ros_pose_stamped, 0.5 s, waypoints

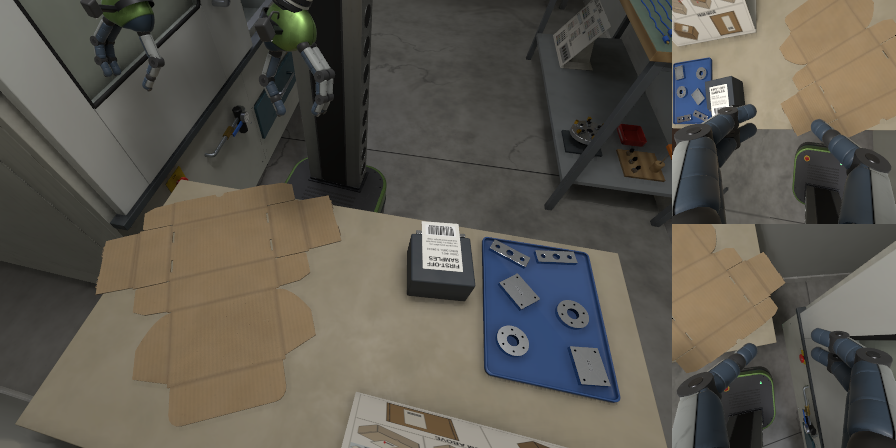R 494 -186 1113, 43 -22 -88, 0 -97 24, 59, tips 0 -39 145, 12 38 147, -12 38 147. L 493 179 1115, 43 22 -88, 0 -97 -25, 60, tips 0 39 145, 12 -38 146, -12 -38 146. Base. Camera 940 423 1472, -53 -23 -82, -34 94 -4
right_pose: {position: {x: 0.4938, y: -0.1861, z: 1.1130}, orientation: {x: 0.969, y: 0.026, z: 0.217, w: 0.119}}
right_gripper: {position: 0.0591}
right_thumb: {thumb_x: 0.0000, thumb_y: -0.0386, thumb_z: 0.1452}
right_index: {index_x: 0.0115, index_y: 0.0376, index_z: 0.1467}
right_middle: {middle_x: -0.0115, middle_y: 0.0376, middle_z: 0.1467}
left_pose: {position: {x: 0.4932, y: 0.1789, z: 1.1148}, orientation: {x: -0.969, y: 0.028, z: -0.216, w: 0.121}}
left_gripper: {position: 0.0599}
left_thumb: {thumb_x: 0.0000, thumb_y: 0.0391, thumb_z: 0.1453}
left_index: {index_x: 0.0115, index_y: -0.0379, index_z: 0.1464}
left_middle: {middle_x: -0.0115, middle_y: -0.0379, middle_z: 0.1464}
base: {forward: 0.0000, left: 0.0000, turn_left: 0.000}

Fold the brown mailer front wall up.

right_pose: {position: {x: 0.5025, y: -0.1810, z: 1.1100}, orientation: {x: 0.969, y: 0.027, z: 0.213, w: 0.120}}
right_gripper: {position: 0.0599}
right_thumb: {thumb_x: 0.0000, thumb_y: -0.0397, thumb_z: 0.1450}
right_index: {index_x: 0.0115, index_y: 0.0379, index_z: 0.1462}
right_middle: {middle_x: -0.0115, middle_y: 0.0379, middle_z: 0.1462}
left_pose: {position: {x: 0.5019, y: 0.1842, z: 1.1100}, orientation: {x: -0.970, y: 0.028, z: -0.212, w: 0.119}}
left_gripper: {position: 0.0601}
left_thumb: {thumb_x: 0.0000, thumb_y: 0.0388, thumb_z: 0.1453}
left_index: {index_x: 0.0115, index_y: -0.0385, index_z: 0.1464}
left_middle: {middle_x: -0.0115, middle_y: -0.0385, middle_z: 0.1464}
base: {forward: 0.0769, left: 0.0292, turn_left: 0.092}
